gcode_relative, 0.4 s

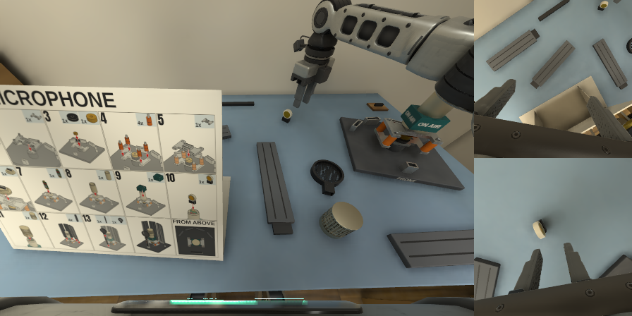R 591 -211 87, 2 0 -100, 56 -83 1, 34. L 464 197 361, 18 -18 -97, -71 -70 0, 110. Base. Head 0 50. Camera 117 0 363, 64 0 -77, 0 -100 0

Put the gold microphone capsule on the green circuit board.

T1 G91 G1 X9.2 Y25.6 Z-7.7 A-0.2 B0.8 C4.1 S34.0
